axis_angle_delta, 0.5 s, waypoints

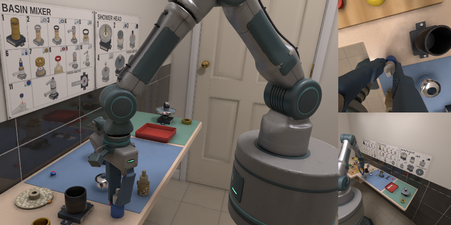R 525 233 48, 1 0 -100, 70 -71 1, 22. Base. Camera 396 845 472, 1 -95 -30, -100 -3 7

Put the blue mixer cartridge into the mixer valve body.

position: 0.8 -1.9 4.1; rotation: -0.01 0.00 1.00 12.1; gripper: 1.7
base: 0.0 0.0 0.0
